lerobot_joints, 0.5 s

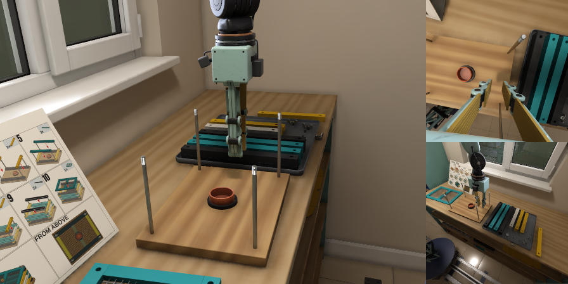R joints 14 42 119 2 20 -48, 668 -153 116, -1 1 -100, 54 -84 -2, 33. Torso joints 252. Base. Camera -2 492 492, 71 -60 -37, -66 -75 -5
{"j1.pos": 13.8, "j2.pos": 41.7, "j3.pos": 119.5, "j4.pos": 2.1, "j5.pos": 19.6, "j6.pos": -48.4, "grip.pos": 19, "t1.pos": 252.0, "forward.pos": 0.0, "left.pos": 0.0, "turn_left.pos": 0.0}

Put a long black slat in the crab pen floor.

{"j1.pos": 19.5, "j2.pos": 45.8, "j3.pos": 110.3, "j4.pos": 0.3, "j5.pos": 23.8, "j6.pos": -49.3, "grip.pos": 19, "t1.pos": 252.0, "forward.pos": 0.0, "left.pos": 0.0, "turn_left.pos": 0.0}
